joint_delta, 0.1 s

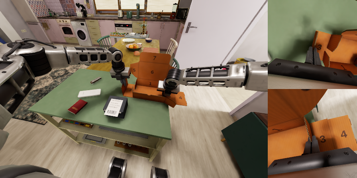R joints 96 22 -118 88 69 -57 80, 558 -101 17, 43 -2 -90, -6 -100 0, 2. L joints 93 33 -105 77 95 -68 42, 557 167 53, 14 -12 -98, -2 -99 12, 2. Torso joints 207. Base. Camera 119 16 432, 72 14 -68, 19 -98 0

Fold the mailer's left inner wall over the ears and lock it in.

R479490493479504507497498 L498490498491499498501498 T499 B500500500
